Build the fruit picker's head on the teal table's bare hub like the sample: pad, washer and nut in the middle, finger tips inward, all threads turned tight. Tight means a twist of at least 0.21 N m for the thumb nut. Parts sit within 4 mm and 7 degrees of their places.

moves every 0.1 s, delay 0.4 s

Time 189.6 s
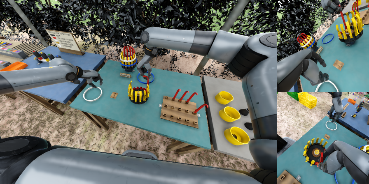C552 R515600358537589472410542515000t516537623i524553625m506545564r486543556e578533305 L430615357500600500437500423010t517473624i525435625m506456575r487460566e378535265

R500505500
R500504500
hold
hold
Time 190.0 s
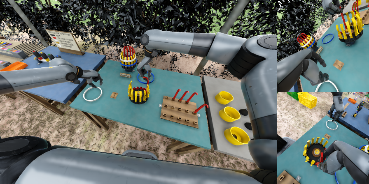C552 R515602358536589472410542515000t516537623i524553625m506545564r486543556e578535305 L431615357500600500437500423010t517473624i525435625m506456575r487460566e378535265

hold
R500499500t502504499i500495498
Rt499500500i500499500
R500498500t500499500i500501500
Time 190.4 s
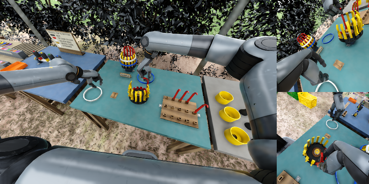C552 R515604358537589472410542515000t516537623i524553625m506545564r486543556e578535305 L431615357500600500437500423010t517473624i525435625m506456575r487460566e378535264

R500498500t500499500i500502500
Rt500498500i500502500
R499497502t500497500i500503500
R497485507500499500500t501491500i501510500m500499504r500499504e491493502
R497473512500497500500t501493500m500499507r500499505e486488502
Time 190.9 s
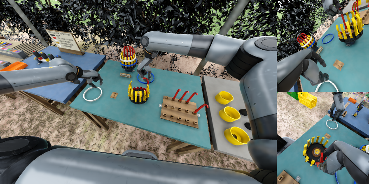C552 R515603358536589472410541515000t516535623i524554625m506545564r486543556e578535305 L431615357500600500437500423010t517473624i525435625m506456575r487460566e378535265

R504468512500491500500t501496500m500499507r500499505
R517470508500483499500m500500506r500499505
R536486497500474499500m500500505r500499505
R553505487500468499500r500499504
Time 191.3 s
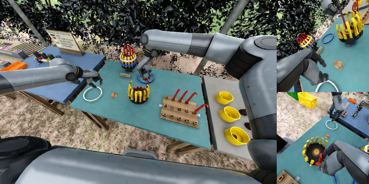C552 R515601359537589472410542514003t516532623i524558625m506544564r486543557e576534305 L430615357500600500437500423010t517473624i525435625m506456575r487460566e377535265

R566522479499465499500e544506484
R573532476499465499500e548507479
R570541477500469499500e546511476
R564546480500473499500e539515477
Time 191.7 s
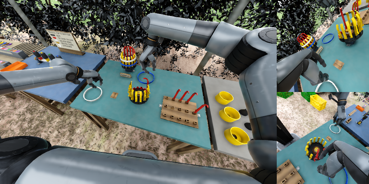C552 R523590362543589482410542492010t517528623i525565625m506543573r487541564e576531305 L431616357500600500437500423010t517473624i525435625m506456575r487460566e378535265

R550544485500481499500e527515483
R535537491499490499500e516513489
R519524496e507508495
R509513499500499500500
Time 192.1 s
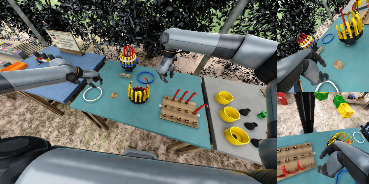C552 R551602354547588506425543450010t517528623i525565625m506543575r487540566e595535296 L430616357500600500437500423010t517473624i525435625m506456575r487460566e377535265

hold
R500501499
hold
hold
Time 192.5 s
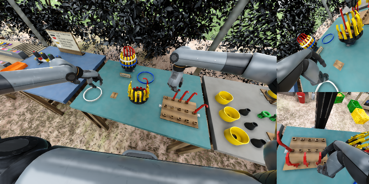C552 R568618349546588513436543437010t517528623i525565625m506543575r487540566e603540291 L430616357500600500437500423010t517473624i525435625m506456575r487460566e377535265

hold
Rt500504501i500494500
hold
Rt500504500i500493499
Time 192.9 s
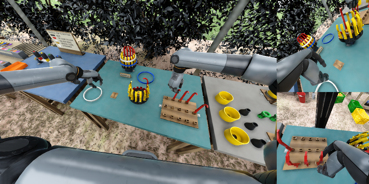C552 R568619349546588514436544437010t517528623i525565625m506543575r487540566e604540291 L430616357500600500437500423010t517473624i525435625m506456575r487460566e378535265

Rt500506500i500493500
Rt500506500i500494500
Ri500494500
Rt500506499i500495499
Rt500503499
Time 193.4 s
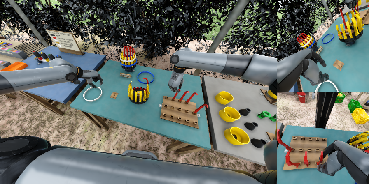C552 R568619349546588514436544437004t517531624i525559625m506543575r487540566e604540291 L431616357500600500437500423010t517473624i525435625m506456575r487460566e378535265

Rt501507497i500493497m500500498r500500499
Rt501510497i499490496m500500497r500500497
R501499500
R500497500m500500497r500500497
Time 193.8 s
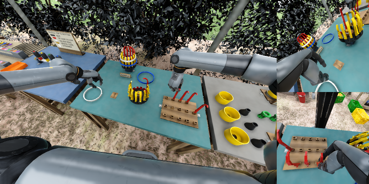C552 R568619349546588514436544437000t517535624i524554626m506543575r487540566e604540290 L430616357500600500437500423010t517473624i525435625m506456575r487460566e378535265

R499490500t502509497i499490496m500500497r500500497
R497480500500501500500m500500497
R490466502500503500500m500500497r500500497
R480452504500505500500e491482505
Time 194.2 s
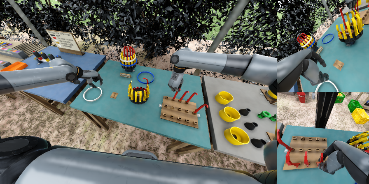C552 R568619349546588514436544437000t516537623i524553625m506544572r487541564e604540290 L430616357500600500437500423010t517473624i525435625m506456575r487460566e378535265

R468443508500507499500m500500497r500501497e482477510
R459440510500509499500e475477514
R452444511500510500500m500500497r500501498e469480517
R451450511500511500500e465482517
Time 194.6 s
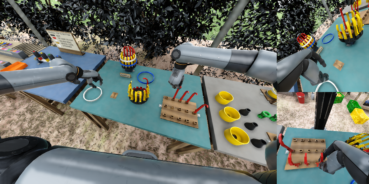C552 R567611350546588513435544438000t516537623i524553625m506544569r487541561e604537290 L430616357500600500437500423010t517473624i525435625m506456575r487460566e377535265

R452455511500511500500e461482516
R452456512500511500500t503509497m500501499r500501499
R450456512500511500500
R451459511500511500500
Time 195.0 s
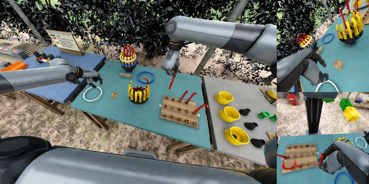C552 R553589353548588509429544445000t516537623i524553625m506544566r487541558e594528295 L430616357500600500437500423010t517473624i525435625m506456575r487460566e378535265

R455470510500510500500
R463490508500508500500
R474514506501506500500e476504505
R486535504501504500500e494511504
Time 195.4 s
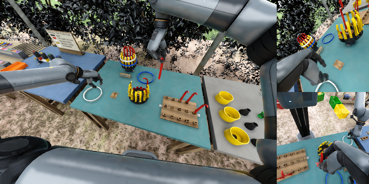C552 R529567358548588499420544459000t516537623i524553625m506544564r486543557e576521302 L430616357500600500437500423010t517473624i525435625m506456575r487460566e378535265

R496548502e506518506
R500555501e509522506
R500553500e508521505
R500551500e506521504
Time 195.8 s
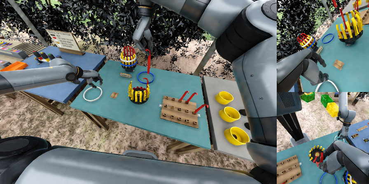C552 R513562362548587493415544469000t516537623i524553625m506545564r486543556e559520305 L431616357500600500437500423010t517473624i525435625m506456575r487460566e378535265

R499541499e504517503
R500525499
R500512500
hold
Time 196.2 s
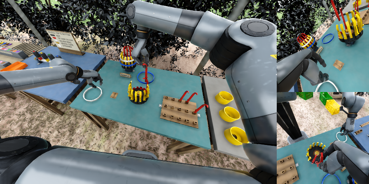C552 R511583362548587492415544471000t516537623i524553625m506545564r486543556e561529307 L430616357500600500437500423010t517473624i525435625m506456575r487460566e377535264

R500500500
hold
hold
hold
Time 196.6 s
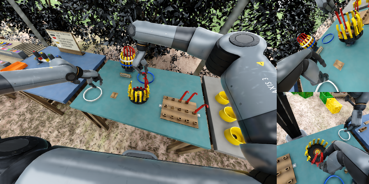C552 R511596362548587492415544471000t516537623i524553625m506545564r486543556e562534308 L431616357500600500437500423010t517473624i525435625m506456575r487460566e378535265

R500501500500500501500
R500503500500502502500
R500504500500502502500
R500504500
R500504500
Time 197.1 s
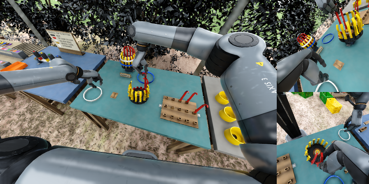C552 R511596362548588493415544471000t516537623i524553625m506545564r486543556e562534308 L431616357500600500437500423010t517473624i525435625m506456575r487460566e378535265

R500503500
R500503500
R500503500
R500504500
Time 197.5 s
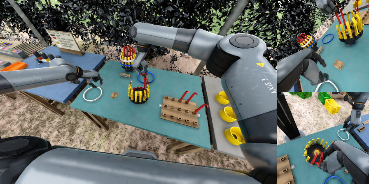C552 R511598362546589492414542473000t516537623i524553625m506545564r486543556e563535308 L430616357500600500437500423010t517473624i525435625m506456575r487460566e378535265

R500504500
R500505500
R500505500
R500505500
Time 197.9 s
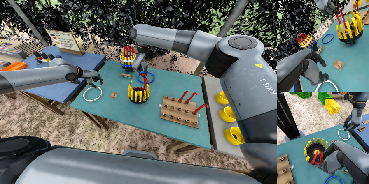C552 R511599363546589492414542473000t516537623i524553625m506545564r486543556e563536308 L431616357500600500437500423010t517473624i525435625m506456575r487460566e378535265

R500505499
R500505499
R500505500t504509498i499489496
R500504500
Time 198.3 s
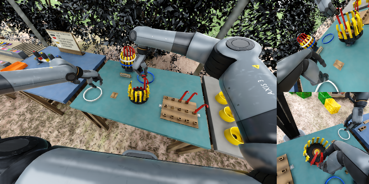C552 R511601363546589492414542473000t516537623i524553625m506545564r486543556e563537308 L431616357500600500437500423010t517473624i525435625m506456575r487460566e378535265

hold
hold
hold
Rt501505499i499495498
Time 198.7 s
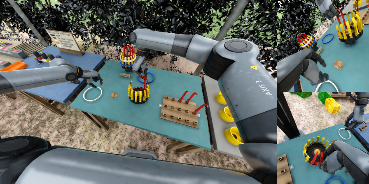C552 R511603363546589492414542473000t517537623i524553625m506545564r486543556e563538308 L430616357500600500437500423010t517473624i525435625m506456575r487460566e378535265

R500499501t500499500i500499500
Ri500501500
R499499500t500498500i500502500
R499499500
R498496501t500497500i500503500
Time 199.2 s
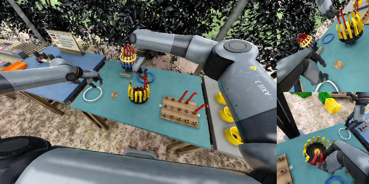C552 R511604363546589492414542473000t517536624i524552625m506545564r486543556e563538308 L430616357500600500437500423010t517473624i525435625m506456575r487460566e378535265

R494485504t501493500i501510500m500499504r500499504
R488473508t500493500i501511500m500499507r500499505
R485465510t500496500i501508500m500499507r500499505e474487498
R489464509501499500500m500500506r500499505e476485499
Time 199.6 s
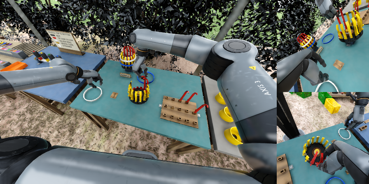C552 R510603363546589492414542473000t517533624i524555625m506545564r486543556e563538308 L431616357500600500437500423010t517473624i525435625m506456575r487460566e378535265

R508480502501496499500m500500505r500499505e502489498
R529499493500493499500r500499504e530494498
R549513487499491500500e550498496
R559519483499490500500r500500501e559500490
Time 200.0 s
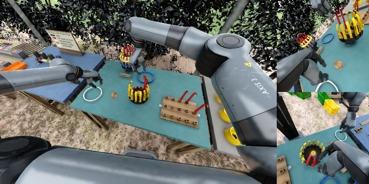C552 R506591366545589492413542472010t517527624i525565625m506543571r487541562e555535308 L430616357500600500437500423010t517473624i525435625m506456575r487460566e378535264

R563522481499489500500e559503486
R562522480500489500500e555503482
R561522480500489499500e549505480
R561522481499489499500e544503476
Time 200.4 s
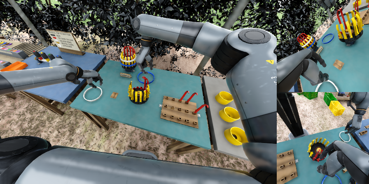C552 R520592363547588498417543463011t517527624i525565625m506543575r487540566e565532307 L431616357500600500437500423010t517473624i525435625m506456575r487460566e378535265

R564525481499489499500
R564527481499489500500
R560531483500491499500
R551531486500493499500e524507478
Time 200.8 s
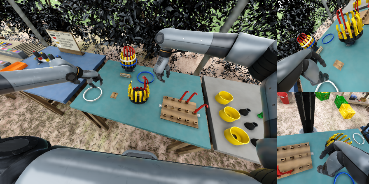C552 R543600356547588505424543452011t517527624i525565625m506543575r487540566e589533300 L431616357500600500437500423010t517473624i525435625m506456575r487460566e378535265

R534523491500495499500e513505488
R518514495500497500500e507503493
R506506498
hold
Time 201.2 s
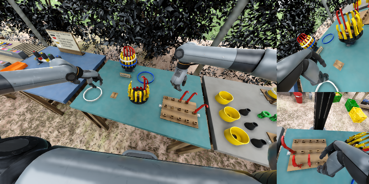C552 R573614348546588513433544440011t517527624i525565625m506543575r487540566e606536288 L430616357500600500437500423010t517473624i525435625m506456575r487460566e377535265

hold
hold
R500500500
hold
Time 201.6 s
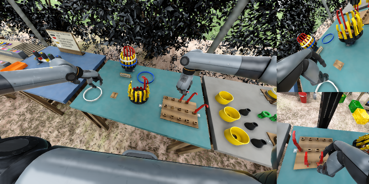C552 R580619345546588514436544437011t517527624i525565625m506543575r487540566e610538284 L431616357500600500437500423010t517473624i525435625m506456575r487460566e378535265

hold
hold
hold
hold
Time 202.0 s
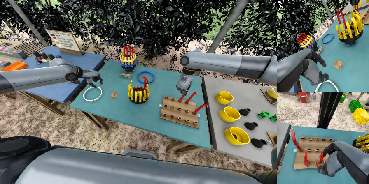C552 R580619346546588514436544437011t517527624i525565625m506543575r487540566e610538284 L430616357500600500437500423010t517473624i525435625m506456575r487460566e378535265

hold
hold
hold
hold
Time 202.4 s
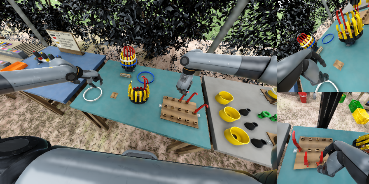C552 R580619346546588514436544437011t517527624i525565625m506543575r487540566e610538284 L430616357500600500437500423010t517473624i525435625m506456575r487460566e378535265

hold
hold
hold
hold
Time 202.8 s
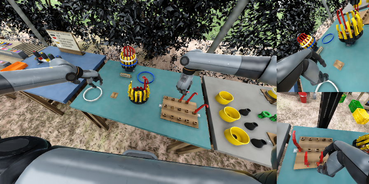C552 R580619346546588514436544437011t517527624i525565625m506543575r487540566e610538284 L430616357500600500437500423010t517473624i525435625m506456575r487460566e378535265

hold
hold
hold
hold
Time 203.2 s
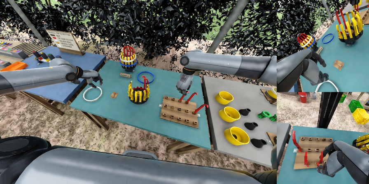C552 R580619346546588514436544437011t517527624i525565625m506543575r487540566e610538284 L430616357500600500437500423010t517473624i525435625m506456575r487460566e378535265

hold
hold
hold
hold
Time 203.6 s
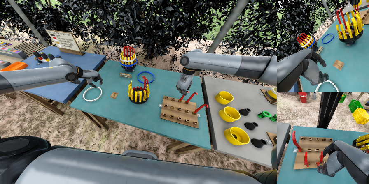C552 R580619346546588514436544437011t517527624i525565625m506543575r487540566e610538284 L430616357500600500437500423010t517473624i525435625m506456575r487460566e378535265

hold
Rt500507499i499494499
R501500501
Ri499494500
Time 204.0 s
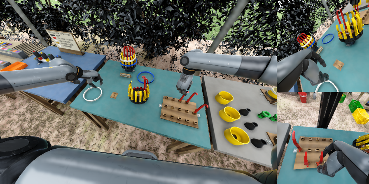C552 R580619346546588514436544437011t517527624i525565625m506543575r487540566e610538284 L431616357500600500437500423010t517473624i525435625m506456575r487460566e378535265

Rt500504500i500496500
Rt500503500i500496500
Rt500503500i500495500
Rt500504500i500495500
Rt500504500i500495500
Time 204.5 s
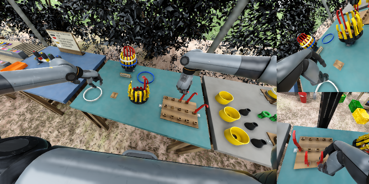C552 R581619346546588514436544437002t517533623i525559625m506543575r487540566e610538284 L431616357500600500437500423010t517473624i525435625m506456575r487460566e378535265

Rt500502499i500497499
Rt501506498i500494497m500500498r500500498
R500498500t501509497i499492496m500500497r500500497
R500494500
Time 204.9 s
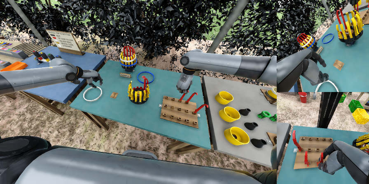C552 R580619346546588514436544437000t517536624i524555625m506543575r487540566e610538284 L430616357500600500437500423010t517473624i525435625m506456575r487460566e378535265

R498485500t501509497i499491497m500500497r500500497
R494475501t502509497m500500497r500500497
R483461504m500500497
R472450507m500500497r500500497e488481508
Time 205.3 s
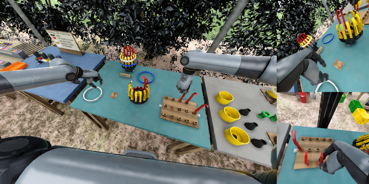C552 R580619346546588514436544437000t516537623i524553625m506543573r487541565e610538284 L430616357500600500437500423010t517473624i525435625m506456575r487460566e378535265

R460446510e479479516
R451448512m500500497r500501497e472482521
R447454513e467485523
R446459514500500499500t503508498i499491496m500500497r500501498e462487524
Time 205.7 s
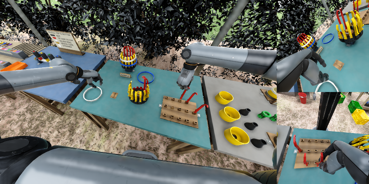C552 R577608347546588515436544437000t516538623i524553625m506543569r487541561e609534284 L430615357500600500437500423010t517473624i525435625m506456575r487460566e377535265

R446463514e459489523
R446463513e455488521
R446463513m500501499r500501499e450488518
R446464513e445489515
